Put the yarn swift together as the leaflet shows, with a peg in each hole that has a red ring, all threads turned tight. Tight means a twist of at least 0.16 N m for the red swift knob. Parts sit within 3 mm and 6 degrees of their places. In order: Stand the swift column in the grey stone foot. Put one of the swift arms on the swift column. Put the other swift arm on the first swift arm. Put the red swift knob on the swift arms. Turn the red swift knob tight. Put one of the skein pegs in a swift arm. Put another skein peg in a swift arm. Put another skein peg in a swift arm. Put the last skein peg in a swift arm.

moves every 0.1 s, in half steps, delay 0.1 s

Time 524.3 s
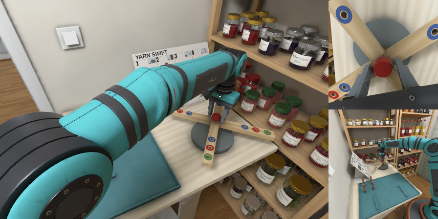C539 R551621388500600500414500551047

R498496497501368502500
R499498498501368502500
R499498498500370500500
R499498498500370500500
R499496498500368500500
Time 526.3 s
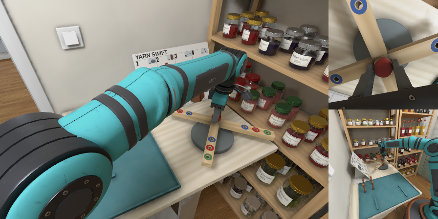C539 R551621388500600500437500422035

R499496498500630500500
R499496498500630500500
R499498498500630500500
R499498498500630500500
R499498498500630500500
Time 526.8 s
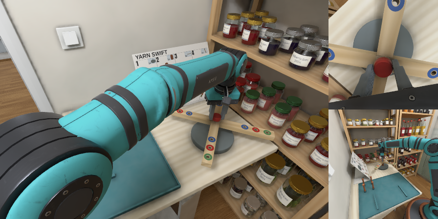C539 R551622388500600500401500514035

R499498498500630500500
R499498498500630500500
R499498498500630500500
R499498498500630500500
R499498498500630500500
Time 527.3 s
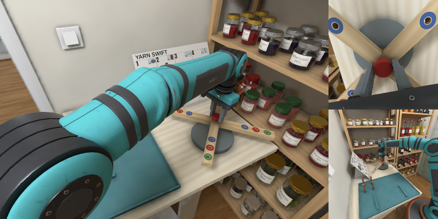C539 R551622388500600500461500592035

R499496498500630500500
R499496498500630500500
R499496498500630500500
R499496498499630498500
R499498498499630498500
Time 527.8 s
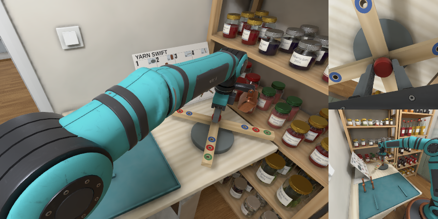C539 R551622388500600500558500581035

R499498498500630500500
R499498498500630500500
R499496498500630500500
R499496498500624500500
R498496497500588500500
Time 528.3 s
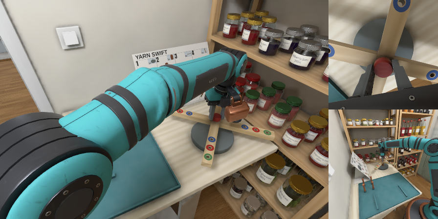C539 R551622388501600500600499494036

hold
hold
R499498498500502500500
hold
hold
R499496498500502500518
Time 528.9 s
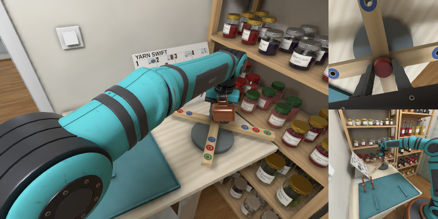C539 R551622388500600500594500467034

R499492498500502500512
R496472498
R490450500500498500500
R459440507500490500500
R425444516500482500500
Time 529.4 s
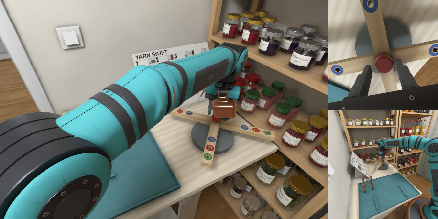C539 R549615389500600500595500468046

R395460525500476500500
R386472526500474500500
R383488528500472500500
R381494530501470502500
R381496530501470502500
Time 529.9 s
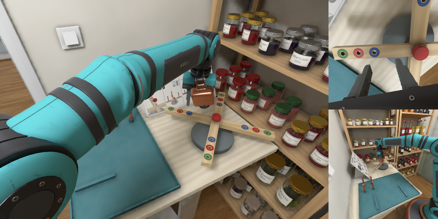C539 R525610395501600500599499488046

R381500530501468502500
R380500528500468500500
R380504528500468500500
R380508528501470502500
R383510528501470502500
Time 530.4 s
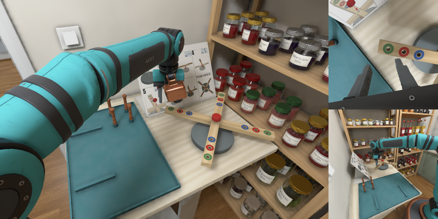C539 R498611402501600500599499513046

R382512527501470502500
R381512530500470500500
R381516530501472502500
R386520529501474502500
R403526522501478502500
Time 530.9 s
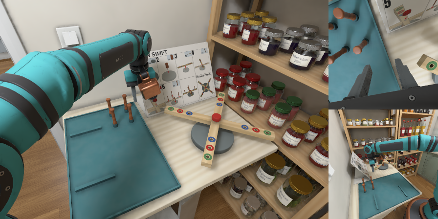C539 R471615409500600500594500535046

R424526517500482500500
R455518509
hold
R494500499
R498498497501500502500
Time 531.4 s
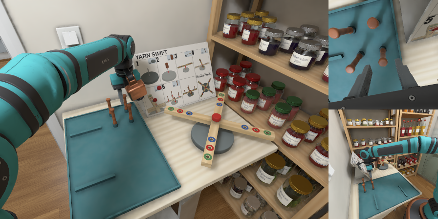C539 R461619412501600500591500542046

hold
hold
R499510498
R497524500500500500488
R497534500
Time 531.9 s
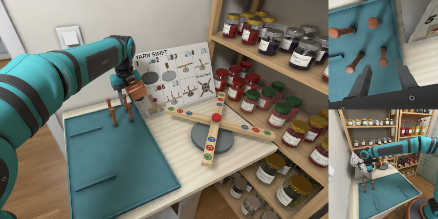C539 R461621412500600500591500542039

R497536500
R498530497
R498524497
R499514498
R499508498
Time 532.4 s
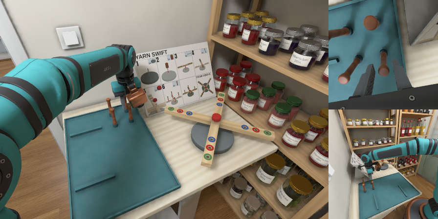C539 R461628412500600500591500542034

hold
hold
R498498497500500500466
hold
hold
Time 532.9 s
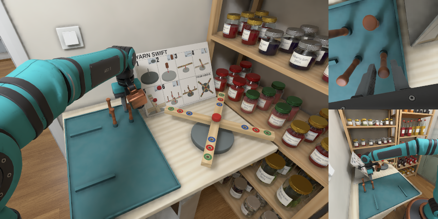C539 R461629412500600500591500542019

hold
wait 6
R499476498
R502450496
R517418493
R538400491
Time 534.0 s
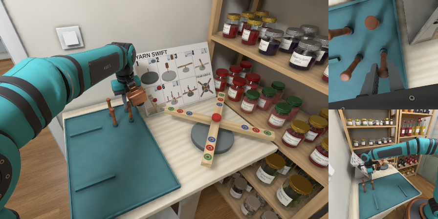C539 R462622411500600500591500542018

R566402486
R588416482
R606434477
R615446476
R621458474
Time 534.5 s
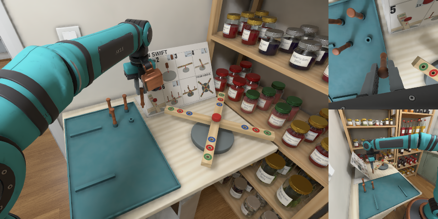C539 R482604408499600500591501542018

R623468473
R624480471
R623488473
R609504477
R585514482
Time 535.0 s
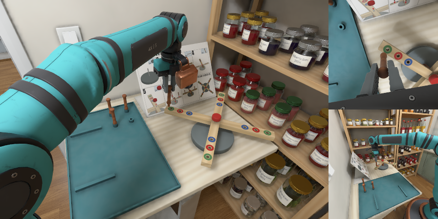C539 R509600402499600500591501542018

R550514487
hold
hold
hold
hold
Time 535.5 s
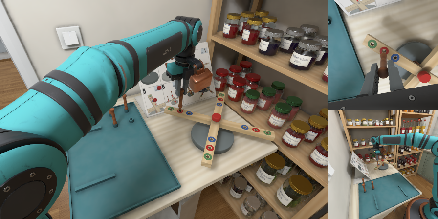C539 R516602401500600500591500542018

R498502501
R500508503
R500510503
R500510500
R499508498
R498508497
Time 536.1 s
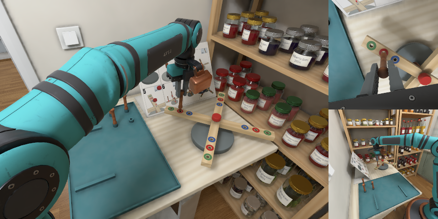C539 R516604402500600500591500542018

R498508497
R498510497
R499514498
R499514498
R499512498
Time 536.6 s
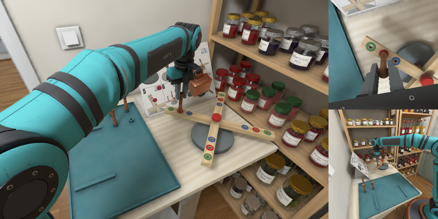C539 R516608402500600500591500542018

R498508497
hold
hold
hold
R499498498500500500524
